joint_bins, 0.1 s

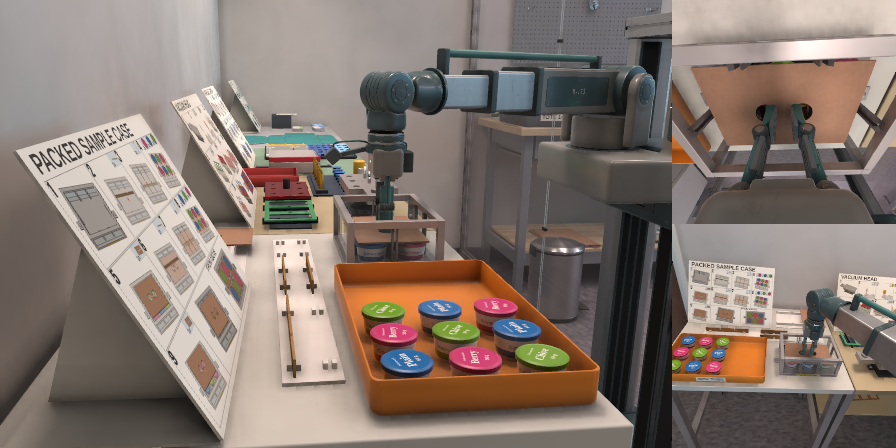R joints -30 91 103 101 0 -91 30, 628 328 61, 0 0 -100, -1 -100 0, 17. Torso joints 650. Camera 832 1409 328, -11 -97 -24, -99 11 0

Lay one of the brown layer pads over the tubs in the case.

128 128 128 128 128 128 128 72 128
